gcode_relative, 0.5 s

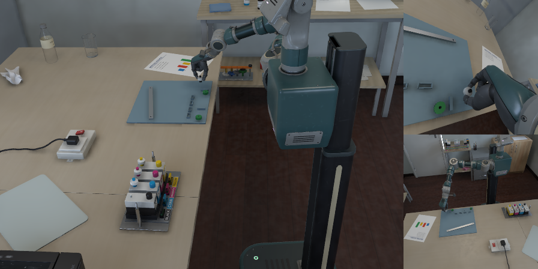R 319 -682 811, 0 -1 -100, 79 -61 0, 10, tips 15 28 124, 16 62 126, 6 44 70, -10 40 62, -21 40 56. Base. Camera 311 1151 1768, 1 -82 -57, -100 3 -5

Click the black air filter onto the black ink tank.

G91 G1 X30.2 Y110.0 Z68.8 A0.2 B-0.1 C4.2 S0.0
M100 (index) 0.1 -1.0 -0.1
M100 (middle) 0.1 0.2 -4.0
M100 (ring) 0.2 1.0 -4.0
M100 (little) -0.8 0.8 -3.5
